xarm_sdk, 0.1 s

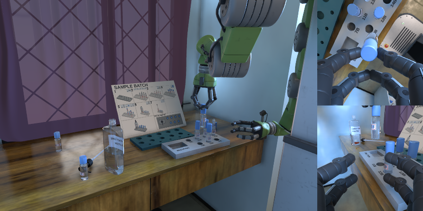R 296 -125 851, 34 94 0, 94 -34 0, 42, tips 18 -29 147, 18 29 147, -18 29 147, -18 -29 147. L 358 37 968, 5 -1 -100, -86 -50 -4, 16, tips 18 14 146, 18 -18 146, -18 -5 142, -18 5 142. Base. Camera -347 646 1206, 85 -47 -25, -48 -88 1
right.set_servo_cartesian([295.9, -125.0, 850.6, -19.8, -89.9, -90.3])
right.set_gripper_position(285)
right.move_thumb(18.1, -29.1, 146.5)
right.move_index(18.4, 29.1, 146.7)
right.move_middle(-18.4, 28.8, 146.8)
right.move_ring(-18.4, -28.8, 146.9)
left.set_servo_cartesian([357.6, 37.4, 967.8, -177.6, -1.8, -59.7])
left.set_gripper_position(109)
left.move_thumb(18.5, 14.1, 145.8)
left.move_index(18.4, -18.1, 146.0)
left.move_middle(-18.4, -4.6, 142.0)
left.move_ring(-18.4, 4.8, 142.0)
base.move(0.0, 0.0, 0.0)

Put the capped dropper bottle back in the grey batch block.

right.set_servo_cartesian([296.0, -124.7, 850.7, -4.3, -89.8, -105.8])
right.move_thumb(18.1, -28.8, 146.6)
right.move_index(18.4, 29.4, 146.7)
right.move_middle(-18.4, 29.6, 146.7)
right.move_ring(-18.4, -28.8, 146.1)
left.set_servo_cartesian([377.0, 35.1, 923.0, -175.9, -1.7, -71.0])
left.set_gripper_position(11)
left.move_thumb(18.5, -16.5, 127.5)
left.move_index(18.4, 25.6, 118.2)
left.move_middle(-18.4, 25.5, 120.3)
left.move_ring(-18.4, -25.3, 120.3)
